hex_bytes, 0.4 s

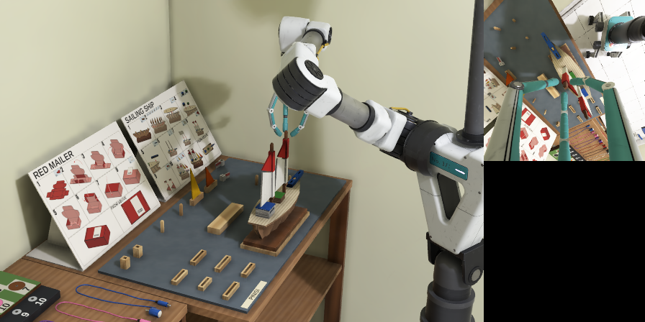R 134 811 2009, -4 100 -1, 4 -1 -100, 28, tips 0 -20 199, 17 10 199, -18 10 199. Base. Camera 1118, 0 41 91, 100 -1 0

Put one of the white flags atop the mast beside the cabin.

63F4EA84C7F280E5CED6380080080080880680D800800800800800800
